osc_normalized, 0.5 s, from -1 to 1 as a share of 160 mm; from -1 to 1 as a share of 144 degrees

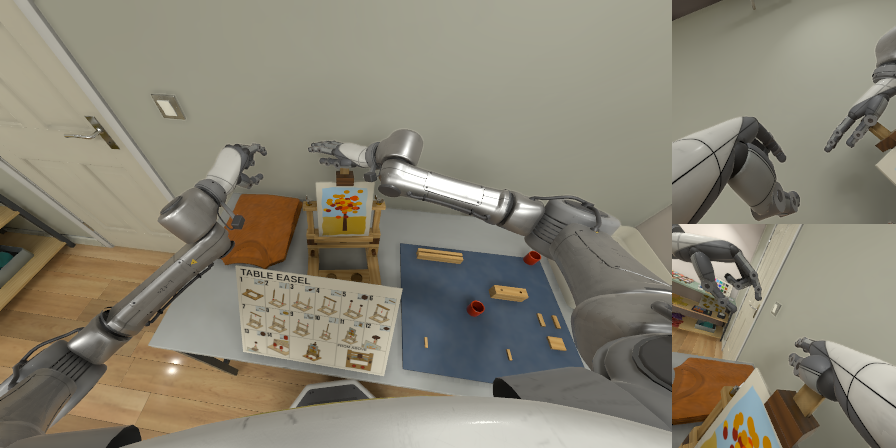R 683 -64 339, 16 32 -93, 73 60 33, 39, tips 30 105 101, 29 155 105, 5 166 110, -19 156 105. L 665 131 417, 71 -38 -60, -54 26 -80, 28, tips 14 -20 134, 16 -82 135, 7 -47 80, -11 -44 71. Base. Camera 130 -8 824, 62 -7 -78, -11 -99 0

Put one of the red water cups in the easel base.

[-0.179, -0.218, 0.397, 0.000, 0.000, 0.000, 0.24, 0.000, 0.000, 0.000, 0.000, 0.000, 0.000, 0.000, 0.000, 0.000, 0.000, 0.000, 0.000, -0.007, 0.002, 0.004, 0.000, 0.000, 0.000, 0.45, 0.000, 0.000, 0.000, 0.000, 0.000, 0.000, 0.000, 0.000, 0.000, 0.000, 0.000, 0.000, 0.000, 0.000, 0.000]
